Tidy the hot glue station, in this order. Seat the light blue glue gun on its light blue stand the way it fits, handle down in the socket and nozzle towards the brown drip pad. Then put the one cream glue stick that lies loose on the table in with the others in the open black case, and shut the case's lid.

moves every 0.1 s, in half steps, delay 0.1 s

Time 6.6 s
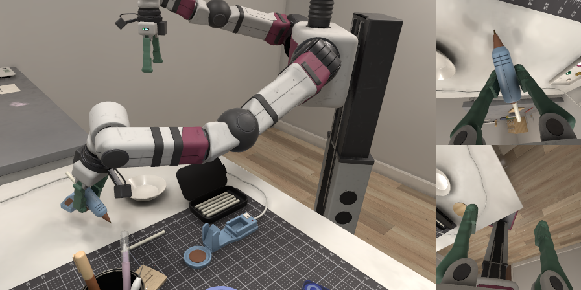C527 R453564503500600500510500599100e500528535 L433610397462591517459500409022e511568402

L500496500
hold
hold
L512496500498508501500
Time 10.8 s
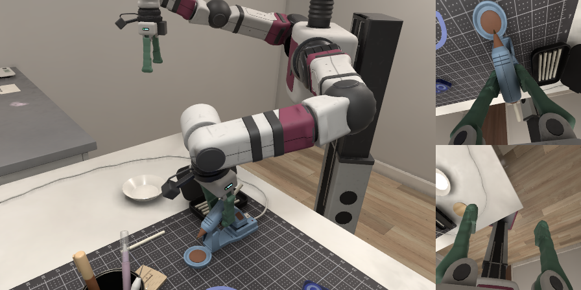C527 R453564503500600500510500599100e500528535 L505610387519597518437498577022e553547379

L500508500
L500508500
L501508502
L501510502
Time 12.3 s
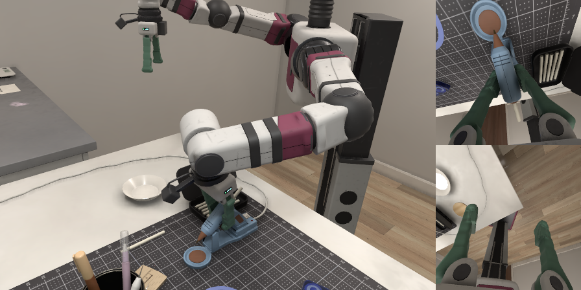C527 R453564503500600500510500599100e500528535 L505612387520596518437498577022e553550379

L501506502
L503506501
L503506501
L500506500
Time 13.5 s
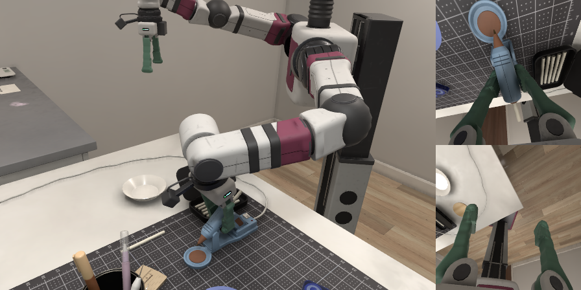C527 R453564503500600500510500599100e500528535 L505614387520596518437498577021e553552380

hold
L501500502500500500533
hold
hold
hold
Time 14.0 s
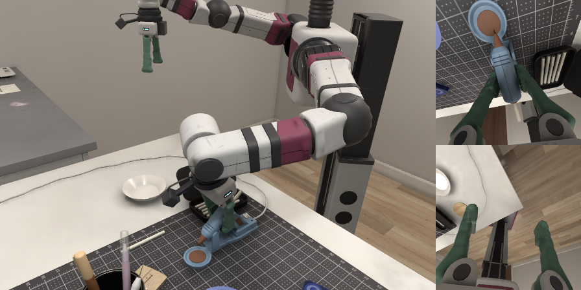C527 R453564503500600500510500599100e500528535 L505614387520596518437498577021e553552380

hold
hold
hold
hold
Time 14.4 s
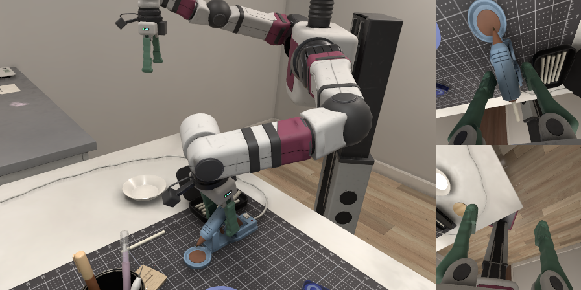C527 R453564503500600500510500599100e500528535 L505614387520596518437498577051e553552380

L500496500
L500490500
L499478498
L495460496
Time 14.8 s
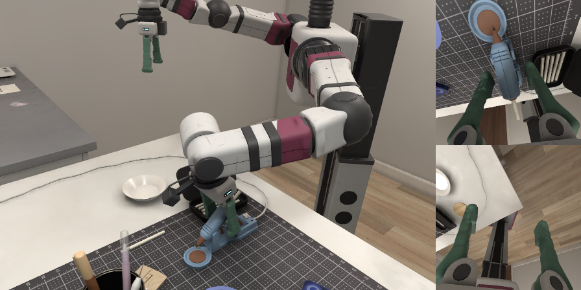C527 R453564503500600500510500599100e500528535 L505613387520596518437498577055e553551380

L492446495498500501500
L488440496
L480448494496500505468
L463472492491500512500
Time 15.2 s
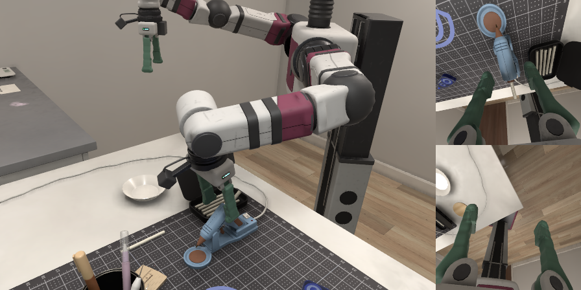C527 R453564503500600500510500599100e500528535 L504602386519597517437499577055e552542380

L445500494485500518500
L426526494480500524500
L411540493476500529500
L404544496472500531500
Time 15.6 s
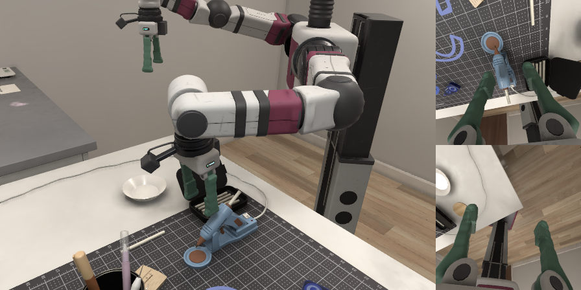C527 R453563503500600500510500599100e500528535 L492601385507600507437499578047e548548380

L402544497471500534500
L406542496473500533500
L420536495476500529500
L441526496480500521500
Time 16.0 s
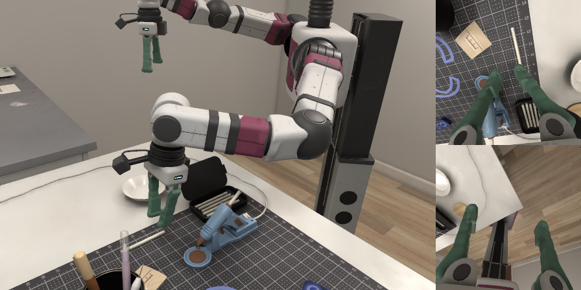C527 R453564503500600500510500599100e500528535 L471611383484598488437499578023e539563384

L466514498488500515500
L486506499
hold
hold
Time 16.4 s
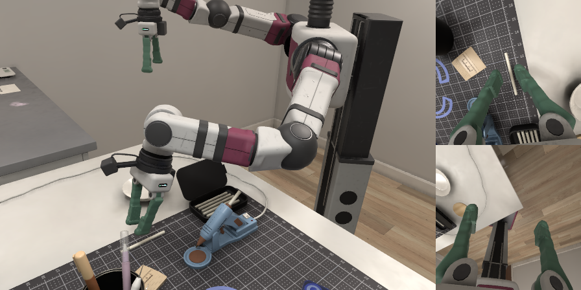C527 R452564503500600500510500599100e500528535 L462615383474594478437500578023e536569387

hold
L500506500
L499514498
L498524497
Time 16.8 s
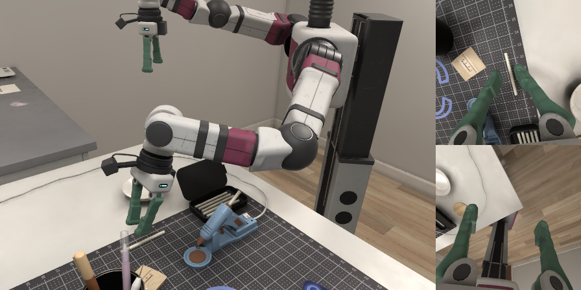C527 R453563503500600500510500599100e500528535 L462615383473594478437500578023e536569387

L497530495
L498532497
L497528499
L499522498
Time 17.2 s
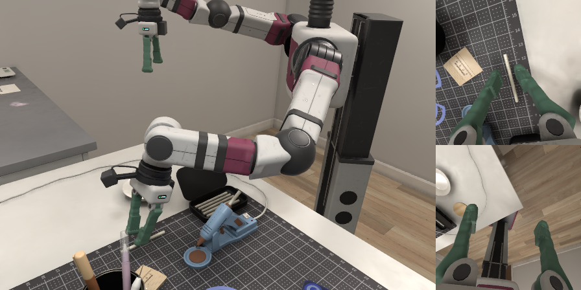C527 R453564503500600500510500599100e500528535 L462621382473594478437500578023e536573388

L500516500
L500510500
L500508500
hold
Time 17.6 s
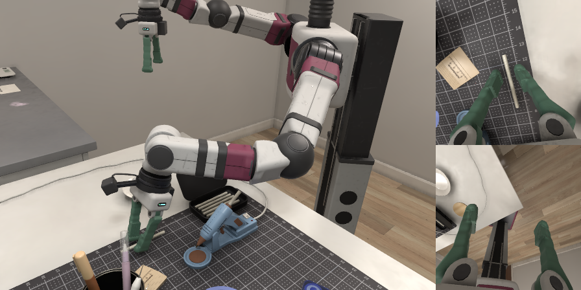C527 R453563503500600500510500599100e500528535 L461625382473594478437500578023e536575389

hold
L500508500502500499490
L500508500502500499490
L500508500502500499490
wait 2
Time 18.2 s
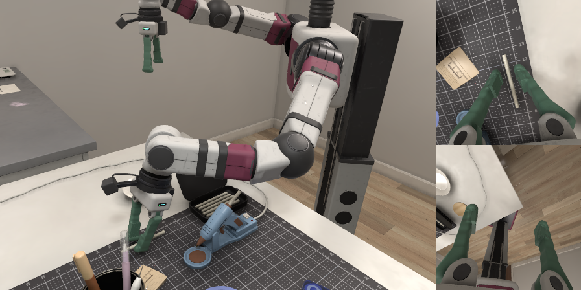C527 R453563503500600500510500599100e500528535 L461625382473594478437500578023e536575389

hold
L498506501500500500492
L498506501
hold
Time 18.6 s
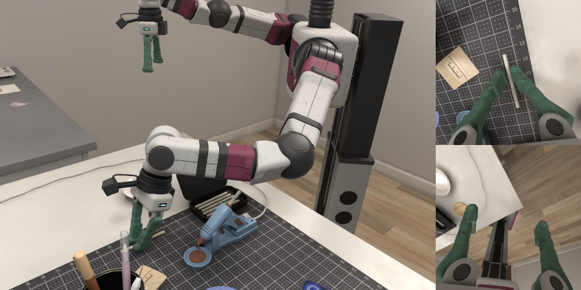C527 R453563503500600500510500599100e500528535 L462625382473594478437500578006e536575389

L500504500500500500497
hold
hold
L499504498
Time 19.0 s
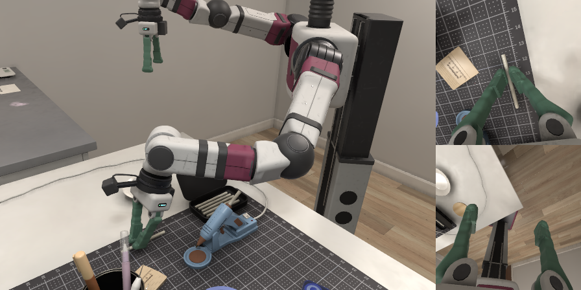C527 R453563503500600500510500599100e500528535 L461625382473594478437500578004e536575389

L499504498500500500505
hold
hold
hold
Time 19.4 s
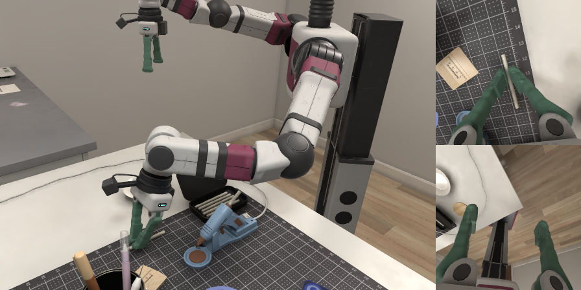C527 R453563503500600500510500599100e500528535 L461625382473594478437500578005e536575389

hold
L497506502502500499497
hold
hold
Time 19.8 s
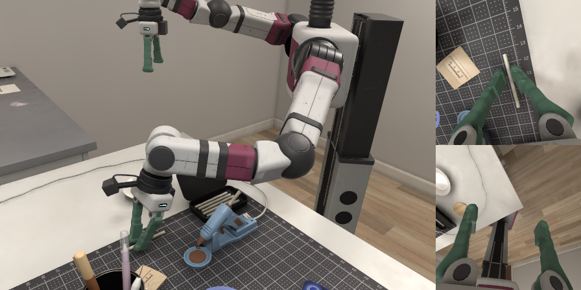C527 R453563503500600500510500600100e500528535 L462625382473594478437500578010e536575389

hold
L499500498
hold
hold
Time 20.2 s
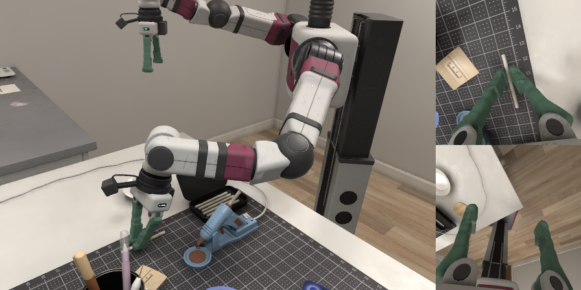C527 R453563503500600500510500599100e500528535 L461625382474594479437500578005e536575389

hold
L500500500500500500503
hold
L500500500500500500505
L500500500500500500505
hold
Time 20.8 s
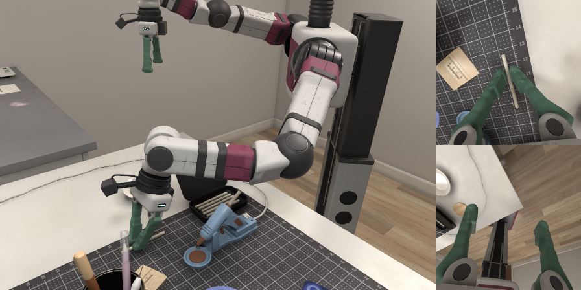C527 R453563503500600500510500599100e500528535 L462625382474594479437500578009e536575389

L498502501500500500497
hold
L498502501500500500497
L498502501500500500497
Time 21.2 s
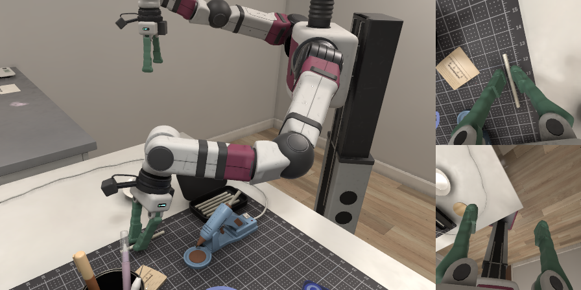C527 R453563503500600500510500599100e500528535 L462625382473594479437500578010e536575389

hold
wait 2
L500500500
L500496500
L500488500
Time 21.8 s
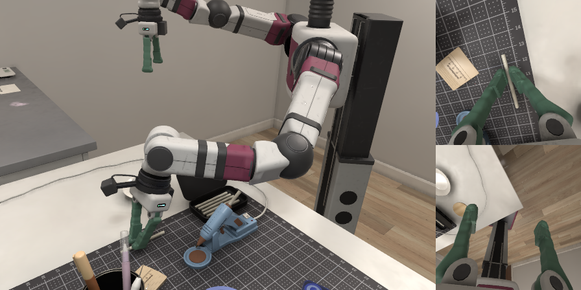C527 R453564503500600500510500599100e500528535 L461625382474594479437500578005e535575389

L501480502
L501480502
L500484500
L500492500
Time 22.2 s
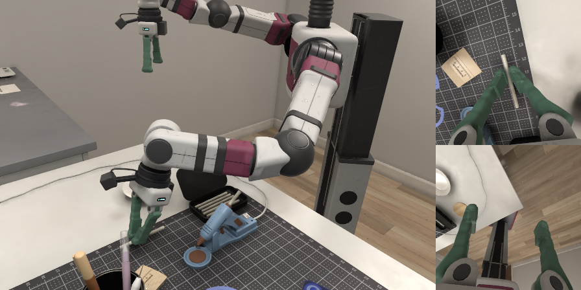C527 R453563503500600500510500599100e500528535 L461621382473594479437500578005e535573388

hold
hold
L510492508
L522482517
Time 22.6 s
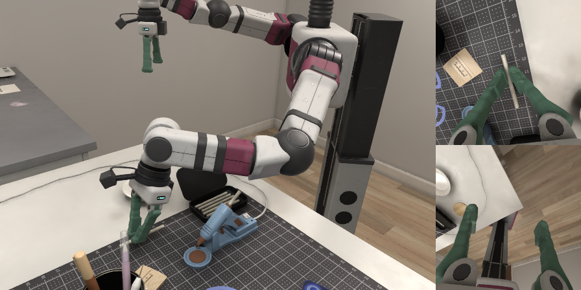C527 R453564503500600500510500599100e500528535 L462621382474594479437500578005e535572388

L538472528
L553468540
L565468549500500500500
L570472553
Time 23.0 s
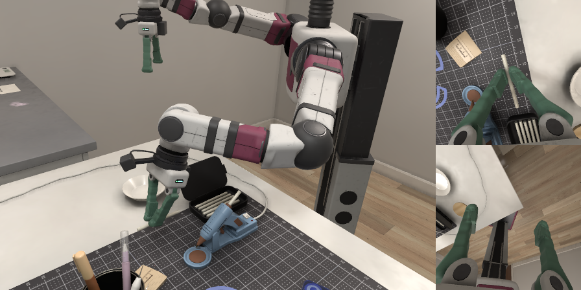C527 R453564503500600500510500599100e500528535 L471614389473594478437500578005e542566384

L571480555
L574488556
L575496557
L572504557
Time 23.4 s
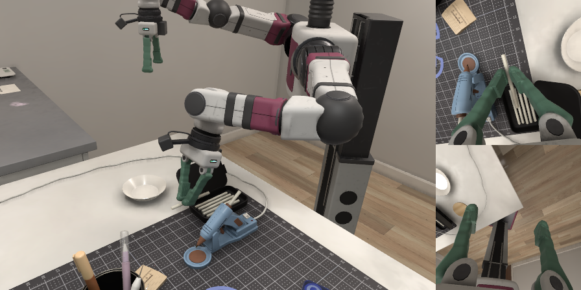C527 R453564503500600500510500599100e500528535 L487611401472593478437500578005e550552380

L564516550
L553524540
L535532526
L518536515
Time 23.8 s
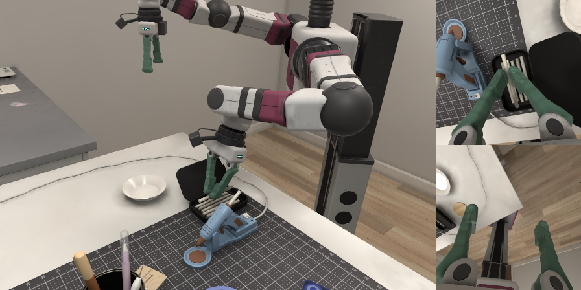C527 R453563503500600500510500599100e500528535 L500614411472594478438500578005e553548380

L509532506
L503524501
L500516500
L500508500
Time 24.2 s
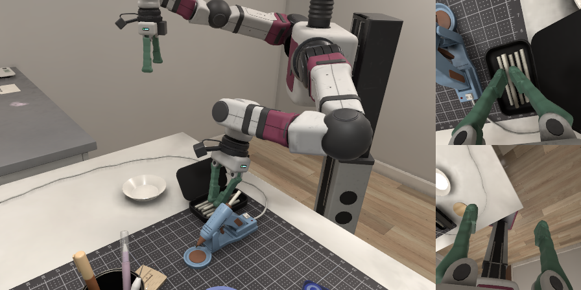C527 R453564503500600500510500599100e500528535 L501621412473594479437500578005e555559380

hold
L500500500
hold
hold
L500500500500500500508
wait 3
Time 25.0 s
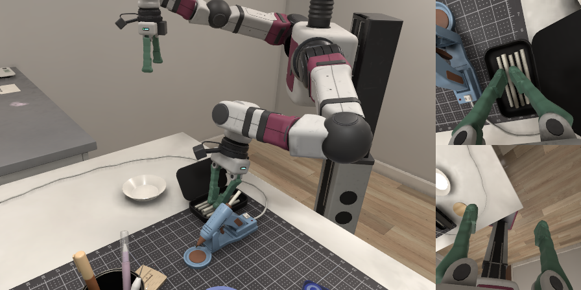C527 R453564503500600500510500599100e500528535 L501622412473594479437500578005e556561380

hold
hold
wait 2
L501498502
L502494503
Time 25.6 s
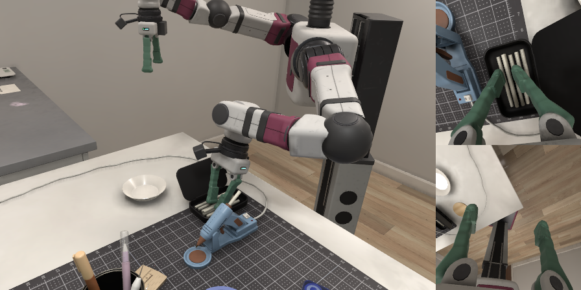C527 R453564503500600500510500599100e500528535 L501622412473594479437500578014e556561380

L505484504
L505470504
L505458504
L503448505
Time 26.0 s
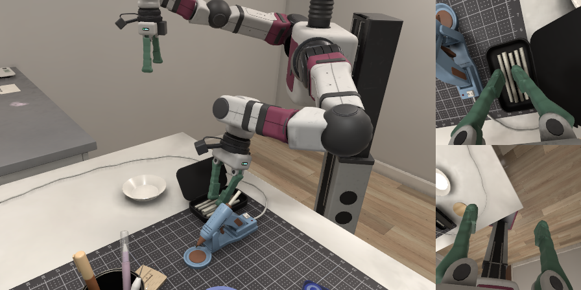C527 R453564503500600500510500599100e500528535 L502618413473594478437500578014e554555380

L503450505
L502462503500502500500
L503478501
hold
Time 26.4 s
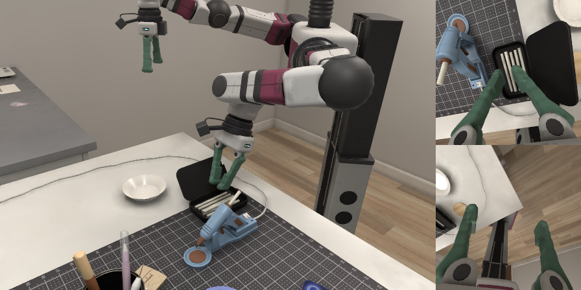C527 R453564503500600500510500599100e500528535 L503608414473594478438500578014e551534381

hold
hold
L500500500
R500494500 L500494500e499502498
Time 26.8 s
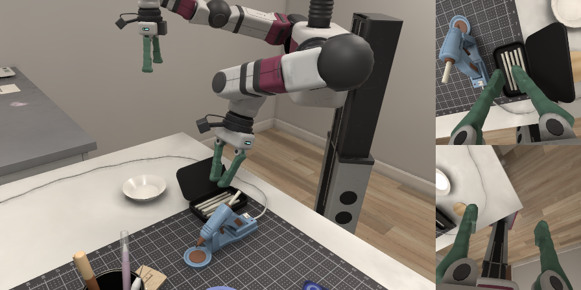C527 R453564503500600500510500599100e500528535 L503607414473594479438500578014e550529382

R501484502e500482500 L499482503e501490497
R501472502e500472500 L500472500e500476500
R500462500e500462500 L502462499e500462500
R500454500e502452499 L502454499e498442504
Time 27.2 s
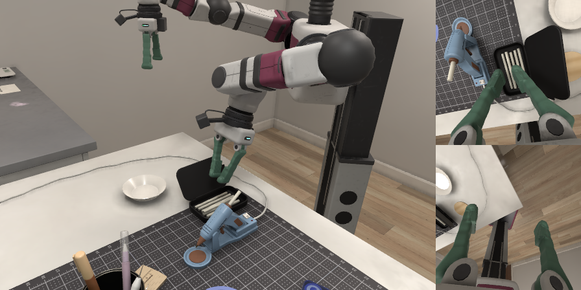C527 R453559503500600500510500599100e500521535 L503602414473594479438500578014e550524382

R500446500e505440497 L500446500e489410516
R501444502e507436496 L500446500e486406520
R501452502e503450498 L501452502e495440508
R500460500e500460500 L501458502e502466496
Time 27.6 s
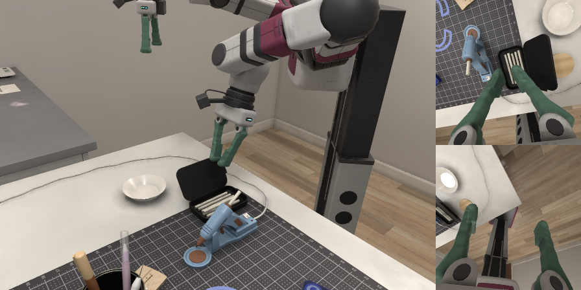C527 R453548503500600500510500599100e501511534 L503592414473594478438500578014e548509385

R499458498e502456499 L500456500e498454501
R499456498e502454499 L499456498e499452503
R500456500e500458500 L500458500e502460499
R501458502e500460500 L501458502e502462499
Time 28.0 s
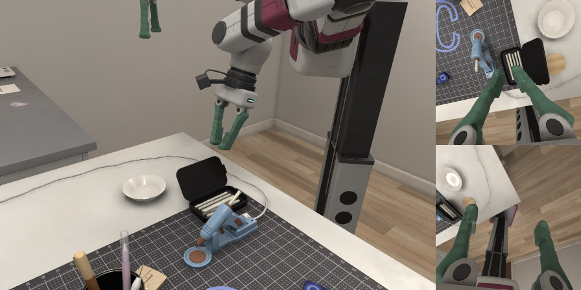C527 R453539503500600500510500599100e501501534 L503582414473594479438500578014e548499385

R501458502e500460500 L501460502e502462499
R500460500e500462500 L500460500e500462500
R500460500e500460500 L502460499e500458500
R500458500e500456500 L502456499e499452503
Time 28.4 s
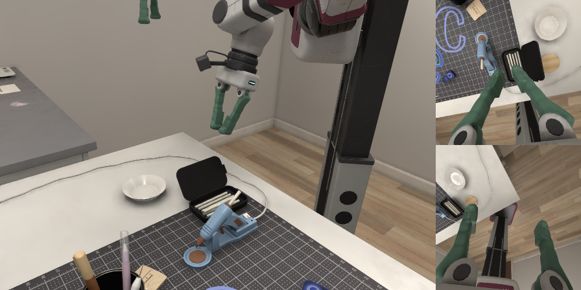C527 R453530503500600500510500599100e501492534 L503573414473594479438500578014e548491385

R500458500e500458500 L500456500e502462499
R500458500e500460500 L500458500e502466496
R500462500e497468502 L500462500e507486489
R500470500e493480504 L500472500e512514481
